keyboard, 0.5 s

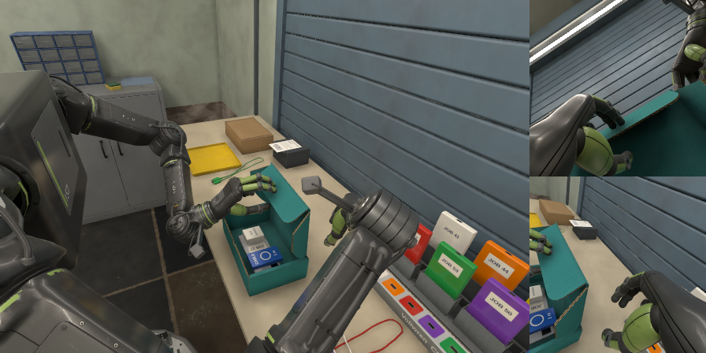R 149 401 417, -21 94 27, 46 -15 88, 40, tips 15 20 124, 24 74 125, 6 74 125, -10 40 66, -22 40 60. L 16 420 549, 95 19 25, -18 98 -6, 41, tips 15 -21 124, 24 -75 126, 7 -79 126, -10 -40 66, -21 -40 60. Base. Camera 592, 1 55 84, 100 -2 0

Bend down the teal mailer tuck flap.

R> x1 L> a50 r55 s21 k10 j23 x4 index 0 -1 0 middle 0 2 -1
